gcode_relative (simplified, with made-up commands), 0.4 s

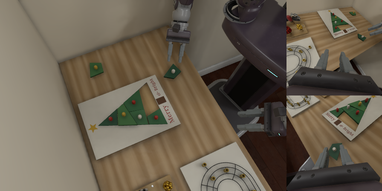R 333 -239 79, 51 49 -71, 70 -71 1, 37. L 363 128 171, 48 -58 -66, -76 -64 0, 37. Camera 771 122 892, -25 -34 -91, -80 60 0

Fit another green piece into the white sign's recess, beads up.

T1 G91 G1 X0.1 Y0.8 Z-3.0
